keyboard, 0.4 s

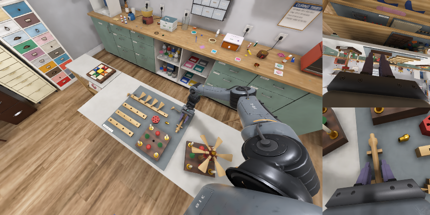R 178 818 361, -33 79 -52, -84 0 54, 32. L -223 724 -206, 40 64 65, -85 0 53, 20. Base. Camera 864, 0 86 51, 100 0 0

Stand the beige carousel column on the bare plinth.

R> a4 f13 s5
